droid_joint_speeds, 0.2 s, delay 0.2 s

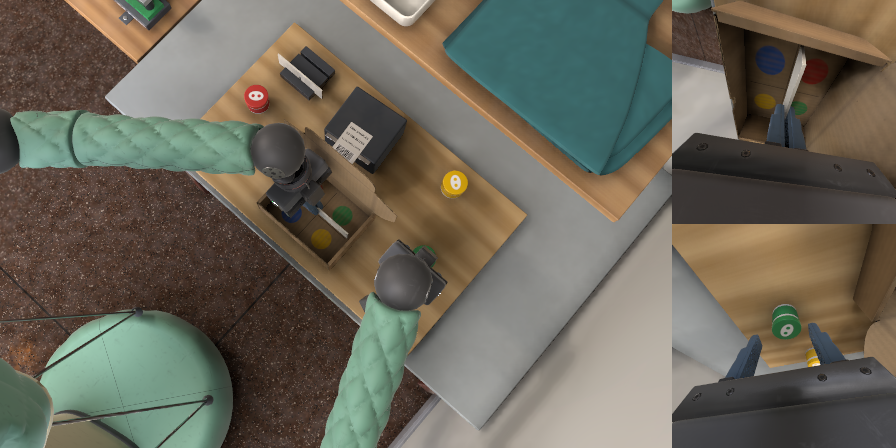R joints -7 33 3 115 26 -86 23, 614 -486 88, 35 -8 -94, 22 98 0, 66. L joints 37 5 -66 89 47 -83 -35, 617 -263 74, -7 -33 -94, 98 -21 0, 2. Torso joints 872. Base. Camera 393 -439 1314, 17 10 -98, 49 -87 0

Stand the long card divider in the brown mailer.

[0.00, 0.00, 0.00, 0.00, 0.00, 0.00, 0.00, 0.40, -0.02, -0.01, -0.01, -0.05, 0.00, 0.03, -0.03, 0.82, 0.000, 0.000, 0.000, 0.00]
